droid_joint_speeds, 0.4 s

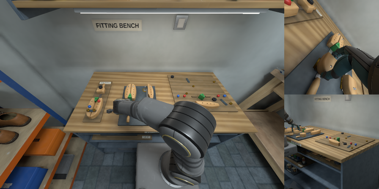R joints -71 10 -21 122 -49 38 92, 375 255 57, 0 -5 -100, 100 -8 1, 56, tips 13 5 105, 18 73 105, 3 74 105. Torso joints 474. Base. Head 0 49. Camera 17 159 622, 65 0 -76, 0 -100 0

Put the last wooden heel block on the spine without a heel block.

[0.00, 0.06, 0.00, 0.02, -0.04, -0.06, 0.07, 0.48, 0.000, 0.000, 0.000, 0.000, 0.000, 0.000, 0.000, 0.000, 0.000, 0.000, 0.000, 0.000, 0.000, 0.00, 0.00]
